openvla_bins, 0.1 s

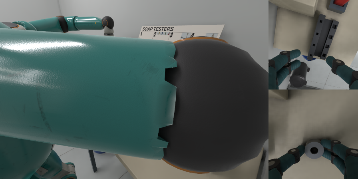R 225 239 439, 0 90 43, 78 27 -57, 30, tips 0 -24 146, 12 23 147, -12 24 147. L -151 -171 815, 1 90 44, -59 36 -72, 50, tips 0 34 145, 12 -33 146, -12 -33 147. Base. Camera 427, 0 -90 -44

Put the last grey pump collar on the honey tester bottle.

128 121 125 128 128 128 29 128 132 127 128 129 127 128 124 127 128 128 128 128 128 128 102 128 128 128 128 128 128 128 128 128 128 128 128
